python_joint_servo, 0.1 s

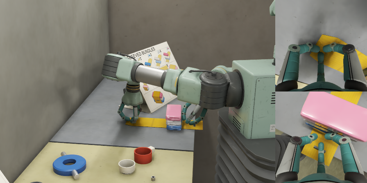R joints 78 5 -89 88 -107 65 -100, 444 191 25, -10 58 -81, 93 -24 -29, 24, tips 0 -20 146, 17 10 147, -17 10 146. L joints 101 57 -119 86 -111 84 -42, 520 437 1, 3 7 -100, 71 -71 -3, 11, tips 0 14 132, 11 -6 132, -12 -8 132. Torso joints 325. Base. Camera -1050 566 674, 94 -10 -32, -10 -99 -1
right.servo_j([1.369, 0.089, -1.551, 1.528, -1.865, 1.132, -1.738])
right.gripper.move(0.024)
right.move_thumb(0.000, -0.020, 0.146)
right.move_index(0.017, 0.010, 0.147)
right.move_middle(-0.017, 0.010, 0.146)
left.servo_j([1.762, 0.992, -2.077, 1.496, -1.941, 1.472, -0.732])
left.gripper.move(0.011)
left.move_thumb(0.000, 0.014, 0.132)
left.move_index(0.011, -0.006, 0.132)
left.move_middle(-0.012, -0.008, 0.132)
torso.move(0.325)
base.move(0.000, 0.000, 0.000)

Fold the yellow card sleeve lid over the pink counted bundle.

right.servo_j([1.366, 0.096, -1.552, 1.529, -1.860, 1.135, -1.743])
right.gripper.move(0.041)
right.move_middle(-0.039, 0.023, 0.152)
left.servo_j([1.738, 0.992, -2.066, 1.471, -1.905, 1.460, -0.760])
left.gripper.move(0.015)
left.move_thumb(0.000, 0.016, 0.134)
left.move_index(0.012, -0.007, 0.132)
left.move_middle(-0.016, -0.008, 0.135)
